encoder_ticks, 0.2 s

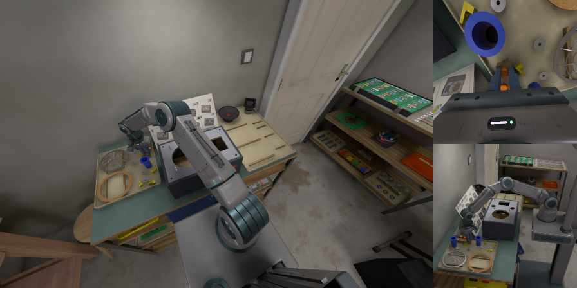R joints -11 63 28 68 -30 56 63, 642 284 893, 0 0 -100, 34 94 0, 16. Torso joints 591. Base. Camera -7 118 1598, 58 -27 -77, -42 -91 0
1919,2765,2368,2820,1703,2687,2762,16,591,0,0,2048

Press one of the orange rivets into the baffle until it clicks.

1919,2764,2368,2820,1704,2689,2762,0,591,0,0,2048
